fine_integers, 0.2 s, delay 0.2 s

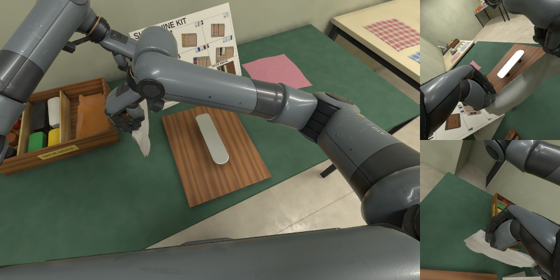R 438 160 239, 0 -1 -100, 3 100 -1, 0, tips 17 44 121, 24 56 125, 6 52 123, -14 42 56. L 620 164 244, 0 0 -100, 3 100 0, 0, tips 18 -43 122, 24 -56 124, 6 -53 124, -14 -43 57. Base. Head -6 58. Camera 119 -6 660, 52 -5 -85, -10 -100 0
43815,16023,23885,-524,-31374,160,0,1732,4401,12088,2428,5593,12486,560,5243,12319,-1352,4241,5618,62011,16356,24363,511,31379,63,0,1762,-4292,12175,2432,-5617,12418,560,-5329,12354,-1353,-4256,5670,0,0,0,-993,10176

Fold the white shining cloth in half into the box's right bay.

43783,15954,23912,-523,-31377,146,0,2018,6121,11281,2336,4185,11905,560,4343,11825,-1339,4228,5649,62031,16258,24446,513,31367,85,0,2030,-6274,11265,2337,-4461,11956,560,-4394,11872,-1342,-4260,5661,1,0,1814,-965,10176
